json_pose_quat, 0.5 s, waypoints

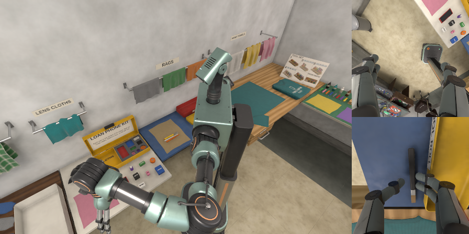R -9 -678 813, 0 1 -100, 76 -65 0, 22, tips 0 -20 145, 12 19 146, -12 19 147. L 372 519 1397, 0 0 -100, 0 -100 0, 126, tips 0 75 145, 12 -74 147, -12 -74 147. Base. Camera 88 717 2072, 15 -71 -69, -98 -18 -3
{"right": {"position": [-0.009, -0.678, 0.813], "rotation": [0.002, -0.909, -0.417, -0.002], "gripper": 0.022, "thumb": [0.000, -0.020, 0.145], "index": [0.012, 0.019, 0.146], "middle": [-0.012, 0.019, 0.147]}, "left": {"position": [0.372, 0.519, 1.397], "rotation": [0.000, 1.000, 0.000, -0.001], "gripper": 0.126, "thumb": [0.000, 0.075, 0.145], "index": [0.012, -0.074, 0.147], "middle": [-0.012, -0.074, 0.147]}, "base": [0.000, 0.000, 0.000]}

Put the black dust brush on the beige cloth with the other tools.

{"right": {"position": [-0.013, -0.674, 0.805], "rotation": [-0.002, -0.907, -0.421, 0.000], "middle": [-0.012, 0.019, 0.146]}, "left": {"rotation": [0.001, 1.000, 0.000, -0.001]}}
